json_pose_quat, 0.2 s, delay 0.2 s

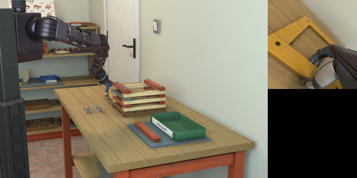R 588 -105 13, 1 -1 -100, 84 -54 2, 36, tips 13 17 104, 19 65 105, 5 66 104, -9 34 52, -18 33 47. Base. Camera -1029 -1426 544, 79 57 -23, 58 -81 -1
{"arm": {"position": [0.588, -0.105, 0.013], "rotation": [0.010, 0.879, 0.477, 0.003], "gripper": 0.036, "thumb": [0.013, 0.017, 0.104], "index": [0.019, 0.065, 0.105], "middle": [0.005, 0.066, 0.104], "ring": [-0.009, 0.034, 0.052], "little": [-0.018, 0.033, 0.047]}, "base": [0.000, 0.000, 0.000]}

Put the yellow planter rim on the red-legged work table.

{"arm": {"position": [0.589, -0.107, 0.027], "rotation": [0.012, 0.879, 0.477, 0.004], "gripper": 0.059, "thumb": [0.012, 0.004, 0.104], "index": [0.020, 0.074, 0.106], "middle": [0.005, 0.074, 0.105], "ring": [-0.009, 0.034, 0.055], "little": [-0.018, 0.033, 0.049]}}
